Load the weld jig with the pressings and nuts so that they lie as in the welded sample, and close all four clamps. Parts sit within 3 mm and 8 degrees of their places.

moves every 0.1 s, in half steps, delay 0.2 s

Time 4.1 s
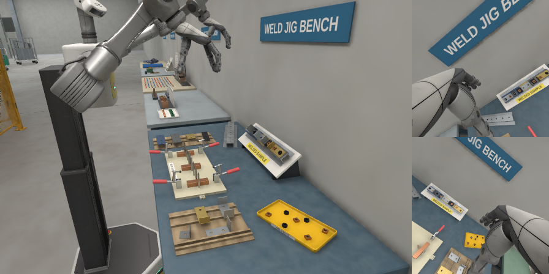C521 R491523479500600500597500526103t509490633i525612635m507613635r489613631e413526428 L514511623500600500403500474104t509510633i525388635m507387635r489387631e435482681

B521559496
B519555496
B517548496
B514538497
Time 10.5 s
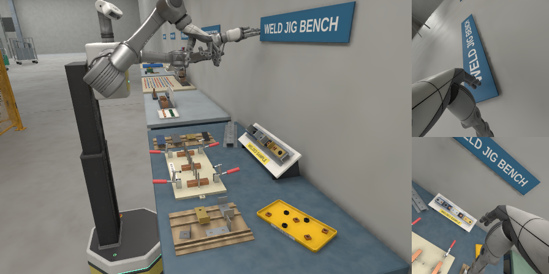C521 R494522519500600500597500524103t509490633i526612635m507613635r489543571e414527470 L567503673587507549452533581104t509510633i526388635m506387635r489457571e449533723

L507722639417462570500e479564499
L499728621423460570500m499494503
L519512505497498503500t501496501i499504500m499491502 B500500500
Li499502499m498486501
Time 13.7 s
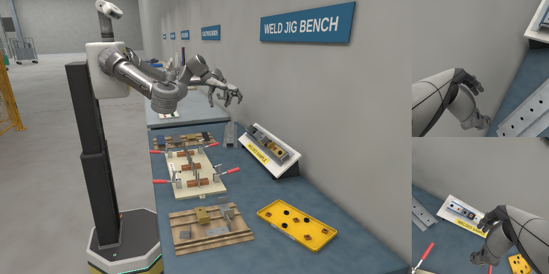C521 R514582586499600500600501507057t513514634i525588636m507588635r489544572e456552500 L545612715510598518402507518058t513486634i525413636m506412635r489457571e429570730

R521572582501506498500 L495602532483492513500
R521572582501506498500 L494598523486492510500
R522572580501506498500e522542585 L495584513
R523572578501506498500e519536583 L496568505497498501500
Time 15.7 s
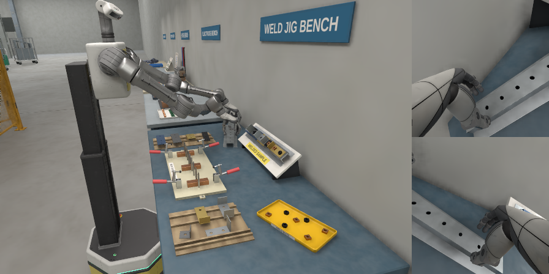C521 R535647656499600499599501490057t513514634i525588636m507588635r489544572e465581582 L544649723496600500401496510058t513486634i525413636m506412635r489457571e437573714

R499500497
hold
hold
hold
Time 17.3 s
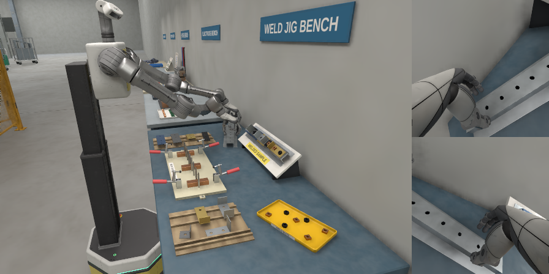C521 R535647655499600499599500490057t513514634i525588636m507588635r489544572e464581582 L544649723496600500401496510058t513486634i525413636m506412635r489457571e437573714

hold
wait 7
R495512496 L487504489499500497500
R494526494 L479514482498502493500
R494532494 L479524486
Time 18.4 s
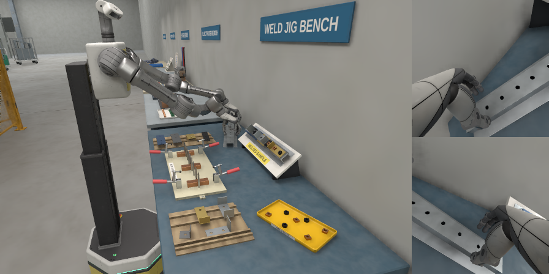C521 R535647655499600499599500490057t513514634i525588636m507588635r489544572e464581582 L544649723496600500401496510058t513486634i525413636m506412635r489457571e437572714

R495530496503500499500 L488526491
R497526497 L494524494
R499520496 L495516496
L495506496
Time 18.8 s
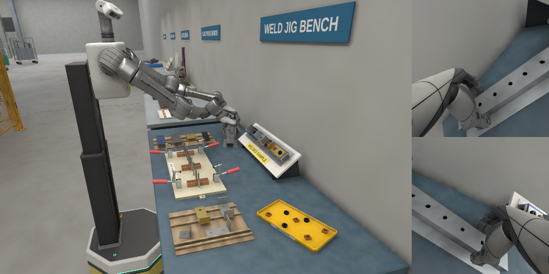C521 R534654655499600500599501490057t513514634i525588636m507588635r489544572e462583583 L541654721499600499401499511058t513486634i525413636m506412635r489457571e433577715

R497502497 L495498496501500498500
hold
hold
hold
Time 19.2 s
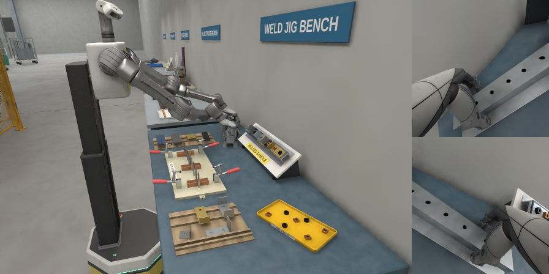C521 R534657655500600500599500490057t513514634i525588636m507588635r489544572e461584584 L542657721500600499401500511058t513486634i525413636m506412635r489457571e434577713

Rt501504500i500497500m500497500 Lt501497500i500503500m500503501
Rt501508500i500493500m500493500 Lt501493500i500507500m500506501
Rt502511500i500490500m500490500 Lt502490500i500510500m500509500
Rt502511500i500489500m500489500 Lt502489500i500511500m500511500
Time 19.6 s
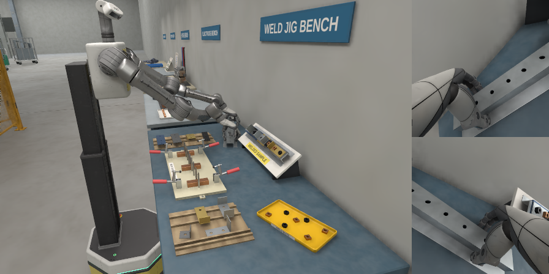C521 R534657654500600500599500490053t513516634i525586636m507586635r489544572e461584583 L542657721500600499401500511055t513485634i525414636m506413635r489457571e434577713

Rt500499499i500489499m500489500 Lt500502500i500511500m500511500
Rt500508499i500495499m500497499r500500499 Lt500500499i500502500m500501500
Rt502527493i498488497m500490496r500500497 Lt501482496i499509497m500506497r500499498
Rt505545485i498483495m499485493 Lt504462489i498514495m500511494r500500497
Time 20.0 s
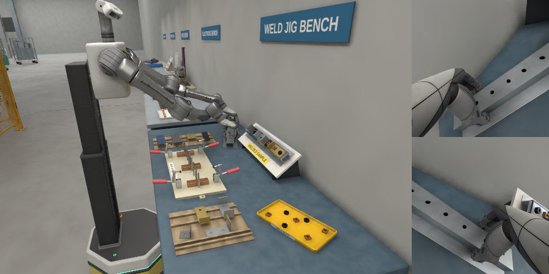C521 R535657654500600500599500489042t513518634i526577636m507577636r489544572e461584583 L542657721500600499401500511043t513482635i526423636m506423636r489457571e434577713

Rt506548481i498479493m499482492r500500497 Lt506452482i497521493m500518492r500500497
Rt506547482i498477493m499479492r500500497 Lt505455483r500500497
R498492499t506546482i497476493r500500497 L495492496t505455483i498523493m499520492r500500497
R498488499t505546482r500500497 L495486496t505456483r500500497
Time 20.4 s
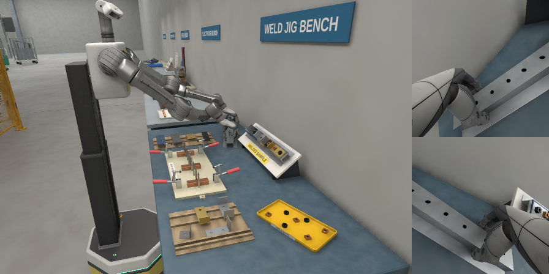C521 R534657654500600500599500490039t514522634i526577636m507578635r489544568e461585583 L541657721500600499401500511040t514479634i525423635m507423635r489457568e434577713

R498482499t506546482r500501497 L495480496t505456483r500500497
R498474499t506546482r500501497 L495472496t505455483r500499497
R496472499t506546481r500501497 L493472495t505455483r500499497
Rt506546481r500501497 L491476495t505455483
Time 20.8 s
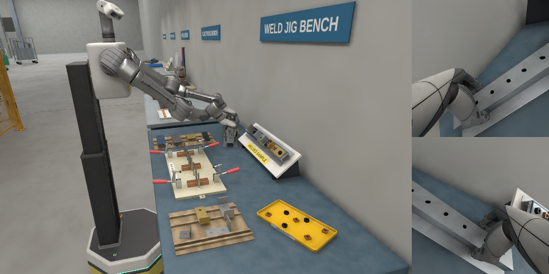C521 R535656655500600500599500489039t514522634i526577636m507578635r489544564e461585583 L542656721499600500401500511040t514478634i526423635m507423635r489457564e433578714

R497484497t505546481 Lt505455483r500499498
Rt505546482m499478491r500501499 Lt505455483i497524493
Rt505546482r500501499 Lt505455483r500499499
Rt505546482 Lt505455483r500498499
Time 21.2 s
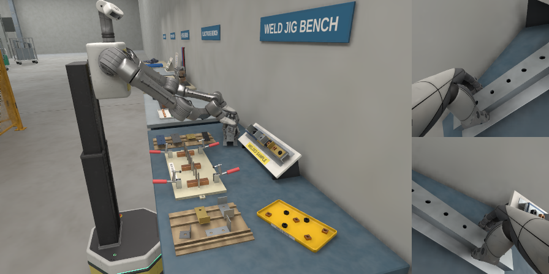C521 R534653654500600500599500490039t514522634i526578636m507578635r489546561e462584582 L541653721500600500401500510040t514478634i526423635m507423635r489455561e432578716

Rt505546481 Lt505456483
Rt505546481 Lt505456483
Rt505546481 Lt505456483
R492486499500498500500t505546482 L485486495500498500500t505456483
R484478498500494500500t505546482 L467478497500494500500t505456483e472514530
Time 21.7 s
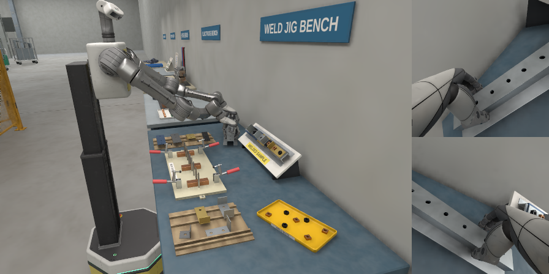C521 R534653654500600500599500490039t514522634i526578636m506578635r489546560e462584582 L541654721500600499401500510040t514478634i526423636m507423635r489453560e432578716

R472466501500488500500t505546482e510494478 L441466498500490500500t505456483e440528553
R459454502500484500500t505546482e512494466 L417454500500484500500t505456483e416538561
R451444501500480500500t505546482e512494462 L401446498500480500500t505456483e407538558
R448442502500478500500t505546482e512492462 L394442498500478500500t505456483
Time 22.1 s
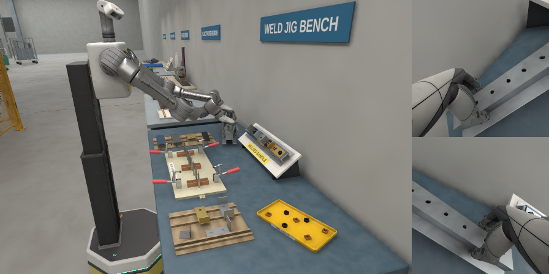C521 R531650655500600500600500496039t514522634i526577636m506578635r489546560e463584578 L534649721500600500400500504040t514478634i526423636m507423635r489453560e423582723

R450442503500476500500t505546482e512488466 L395442496500478500500t506456483
R451444506501476503500t505546482e513486471 L397444497499478502500t506456483
R451442506501476503500t505546482e513486475 L398446495499478502500t506456483
R450440508500478500500t505546482e512484479 L396444494499478502500t506456483
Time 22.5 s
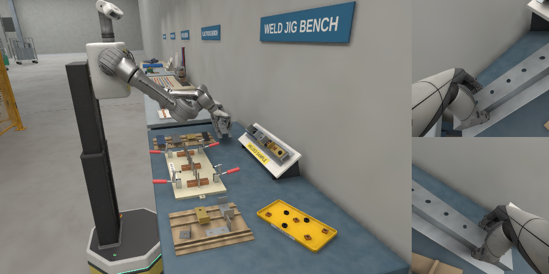C521 R521639655501600500599499513039t514522634i526577636m506578635r489546560e465583568 L512638721501600500401501487040t514478634i526423636m507423635r489453560e402590735

R448440509500478500500t505546482e512482483 L396444492501478503500t506456483
R448440509499476502500t505546482e514482486 L395444491501478503500t506456483
R452448508499478502500t505546482e512484490 L403450490499480502500t506456483
R457456508499482502500t505546482e511484493 L414458490499482502500t506456483
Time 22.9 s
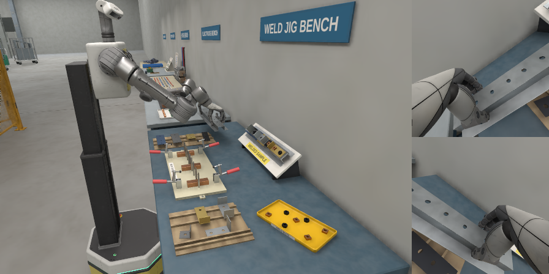C521 R511628658501600500596499529039t514522634i526577636m506578635r489546560e467581562 L491628721501600500404501471040t514478634i526423636m507423635r489453560e384594740

R466470507501486503500t505546482e508488496 L434472493501486503500t506456483
R477486504502490501500t505546482e504496499 L453488494501490504500t506456483
R487494502500494500500t505546482e502498501 L474496495t506456483
Rt505546482e501498503 Lt506456483
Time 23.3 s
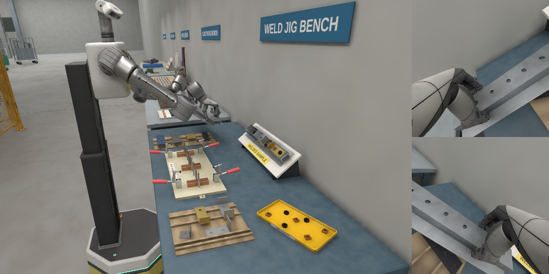C521 R503622660500600501591500541039t514522634i526577636m506578635r489546560e468578560 L475621720501600500409501459040t514478634i526423636m507423635r489453560e372596741

Rt505546482 L495494496500500500500t506456483
Rt505546482 Lt506456483
Rt505546482 Lt506456483
Rt505546482 L497494497t506456483
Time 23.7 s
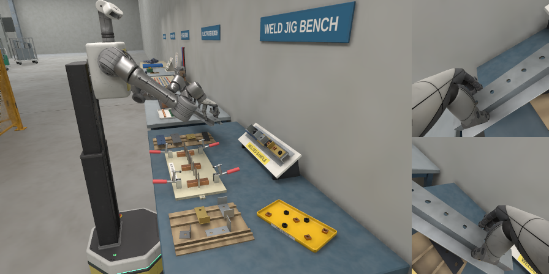C521 R502622660500600500590500543039t514522634i526577636m506578635r489546560e468578560 L473622720500600499410500457040t514478634i526423636m507423635r489453560e371597740

Rt505546482 Lt506456483
R497494497t505546482 Lt506456483 B498496499
Rt505546482 Lt506456483 B495488496
Rt505546482 Lt506456483 B492478494
Rt505546482 Lt506456483 B489469491
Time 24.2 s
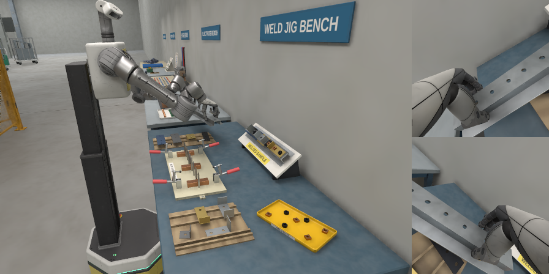C521 R502622660500600500590500543039t514522634i526577636m506578635r489546560e468578559 L473622720500600499410500457040t514478634i526423636m507423635r489453560e370597740

Rt505546482 Lt506456483 B485461489
Rt504546482 Lt506456483 B481454486
Rt504546482 Lt506456483 B479448484
Rt504546482 Lt506456483 B477443483
